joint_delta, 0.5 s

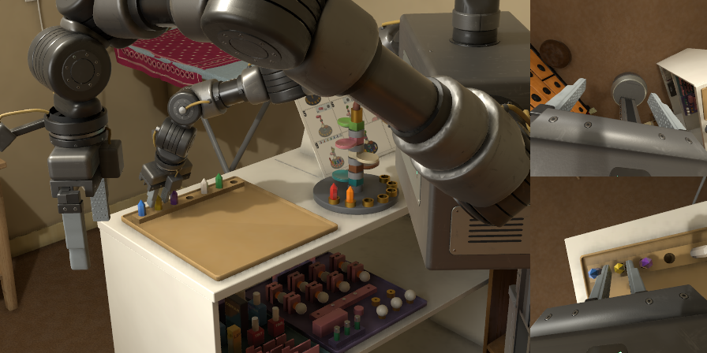R joints 62 49 -76 45 -49 -24 -55, 624 -646 827, 31 -35 -88, -76 -65 -1, 27. L joints 136 26 -129 91 -74 40 146, 548 285 1221, 0 0 -100, 0 -100 0, 110. Torso joints 794. Camera 310 1188 1688, 3 -91 -40, -100 -2 -3

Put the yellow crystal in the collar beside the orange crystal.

R495494498488510505495473
